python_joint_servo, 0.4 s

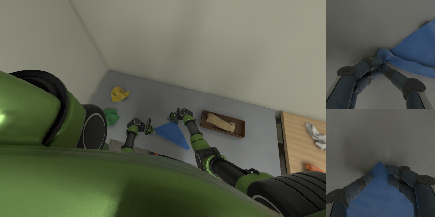R joints -27 9 58 44 -55 94, 430 29 821, 0 0 -100, 0 -100 0, 23, tips 0 -21 145, 12 20 146, -12 19 146. L joints 18 -24 89 46 -77 53, 289 189 830, 17 -7 -98, 1 -100 7, 0, tips 0 6 146, 12 -6 147, -12 -5 147. Torso joints 840. Base. Head 18 66. Camera 89 19 1823, 39 13 -91, 30 -95 0
right.servo_j([-0.475, 0.150, 1.008, 0.772, -0.954, 1.646])
right.gripper.move(0.023)
right.move_thumb(0.000, -0.021, 0.145)
right.move_index(0.012, 0.020, 0.146)
right.move_middle(-0.012, 0.019, 0.146)
left.servo_j([0.309, -0.414, 1.547, 0.807, -1.345, 0.932])
left.gripper.move(0.000)
left.move_thumb(0.000, 0.006, 0.146)
left.move_index(0.012, -0.006, 0.147)
left.move_middle(-0.012, -0.005, 0.147)
torso.move(0.840)
base.move(0.000, 0.000, 0.000)
head.move(0.310, 1.145)

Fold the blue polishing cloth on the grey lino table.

right.servo_j([-0.475, 0.154, 0.992, 0.777, -0.946, 1.637])
right.move_middle(-0.012, 0.019, 0.147)
left.move_thumb(0.000, -0.004, 0.142)
left.move_index(0.012, 0.001, 0.144)
left.move_middle(-0.012, 0.003, 0.144)
